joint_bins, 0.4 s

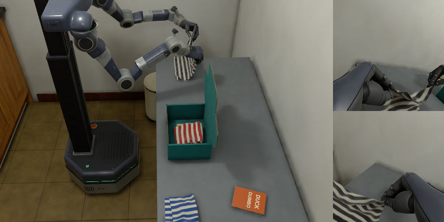R joints -7 34 -9 83 17 -65 19, 617 -4 961, 12 43 -89, 98 9 17, 0, tips 12 47 124, 23 49 125, 3 52 127, -12 49 120, -27 49 110. L joints 45 46 -44 47 110 -66 -25, 621 223 952, 0 -92 -40, -98 8 -20, 0, tips 14 -39 125, 21 -51 126, 4 -49 125, -13 -47 122, -28 -49 109. Torso joints 610. Base. Camera 399 -1558 2044, 3 72 -69, 100 -4 0

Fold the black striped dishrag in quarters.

128 119 128 121 129 144 123 0 128 128 128 128 128 128 128 128 128 128 128 128 128 128 128 123 125 130 110 134 126 109 0 128 128 128 128 128 128 128 128 128 128 128 128 128 128 128 128 128 128 128
